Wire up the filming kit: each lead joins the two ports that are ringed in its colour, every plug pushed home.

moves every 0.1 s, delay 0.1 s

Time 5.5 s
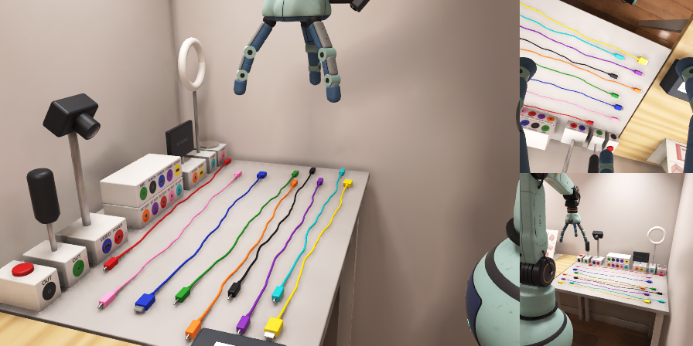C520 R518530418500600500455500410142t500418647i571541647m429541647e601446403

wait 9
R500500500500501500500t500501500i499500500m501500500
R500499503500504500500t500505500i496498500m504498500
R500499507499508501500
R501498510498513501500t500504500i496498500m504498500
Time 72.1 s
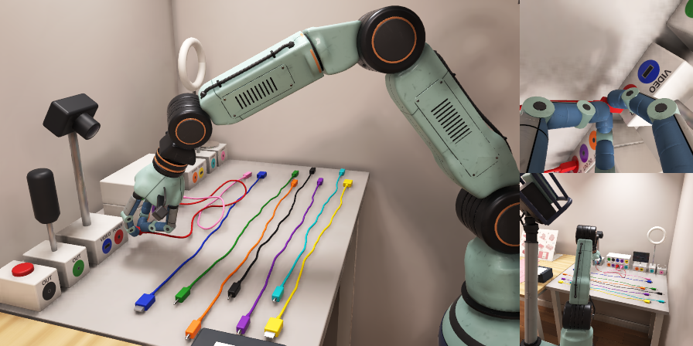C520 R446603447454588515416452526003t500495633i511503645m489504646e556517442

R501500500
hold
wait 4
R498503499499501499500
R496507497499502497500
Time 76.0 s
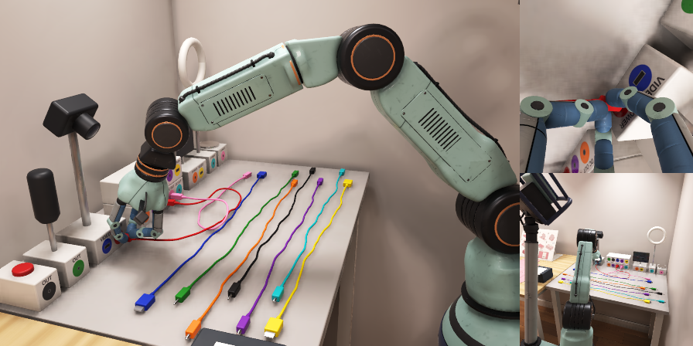C520 R440606447459590515415457530004t500493634i512502646m489502645e548523441

R501500500t500503499
Ri482494489
Rt500499500i501502499m500501498
Rt500499500i510506500m490505499
Ri510506499m490505499
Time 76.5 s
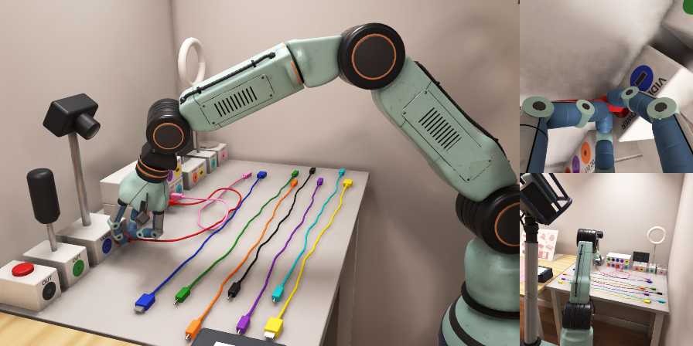C520 R440607447459590515415456530005t500494633i513503646m488504645e548523441

Ri510506498m490505498
Rt500501500i501502500m498503501
Ri496500502m503501502
Ri494499502m505500503
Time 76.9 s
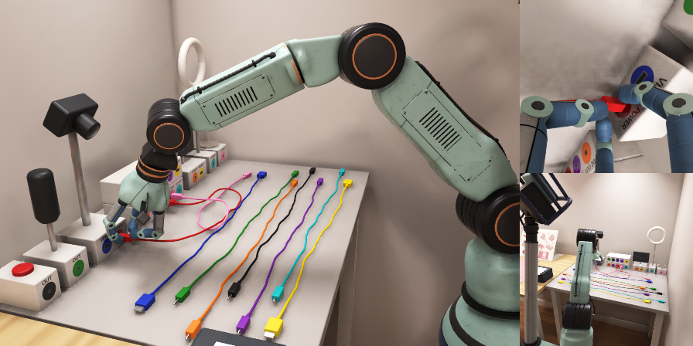C520 R440607447459590515415457530019t500494634i521509645m480509644e549523441

Ri495500501
Rm503499501
Ri498500500m502500500
hold
hold
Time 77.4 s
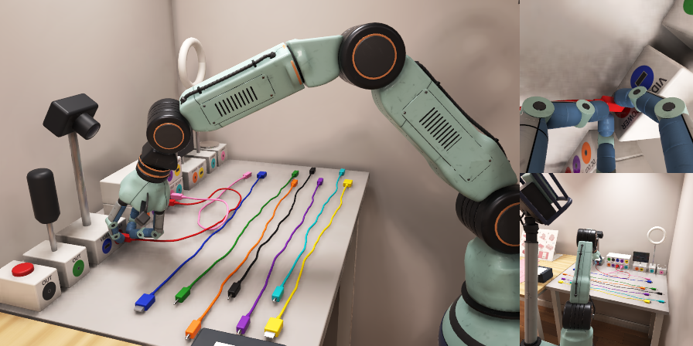C520 R440607447459590515415456530012t500494634i516508646m485509647e549523441

R505493498
R510486497
R513483496
R511485496
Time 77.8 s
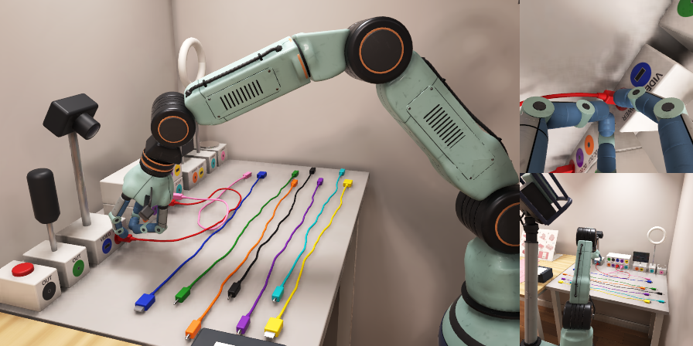C520 R443603446459590515415456530011t500494634i515508646m485509646e551521441

R506491498
R502497499
hold
R500500500
R500500500t500486504i489494488m511494488
